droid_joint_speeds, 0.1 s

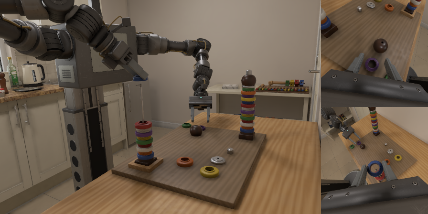R joints 114 60 -104 126 -41 13 -85, 486 -189 320, 24 68 -69, 94 -34 0, 44. L joints 83 60 -122 119 -11 -8 -111, 465 220 69, 33 -64 -69, -89 -46 0, 60. Torso joints 730. Camera 989 -715 379, -61 76 -22, 78 62 -5

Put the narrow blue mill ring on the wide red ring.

[0.01, 0.00, 0.01, 0.04, 0.00, -0.02, 0.03, 0.69, -0.04, 0.02, -0.01, -0.03, 0.03, 0.03, -0.05, 0.45, 0.000]
